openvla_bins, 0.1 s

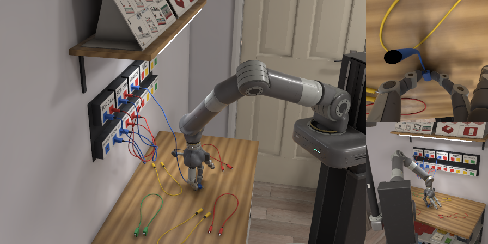R 62 264 1903, 9 91 42, 36 -42 83, 19, tips 0 -24 176, 30 125 157, 0 19 178, -30 125 157. Base. Camera 1852, 1 -91 -42

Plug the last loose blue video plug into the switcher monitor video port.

128 127 127 128 128 128 2 128 130 126 128 126 130 128 124 125 128 127 129 128 128 128
